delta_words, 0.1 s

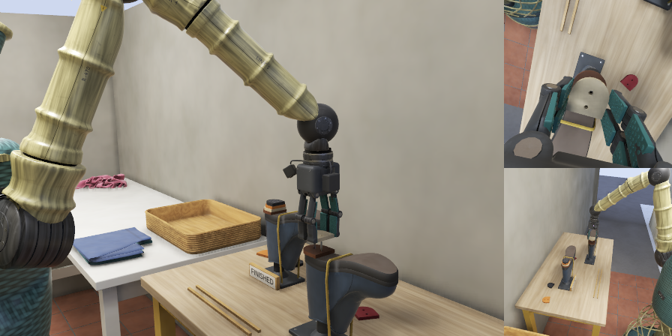R 136 313 998, 0 100 0, 81 0 58, 52. Base. Camera 566, -1 17 99, 100 3 0

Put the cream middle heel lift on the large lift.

R left 1 down 2 near 1 close 9 B500500500
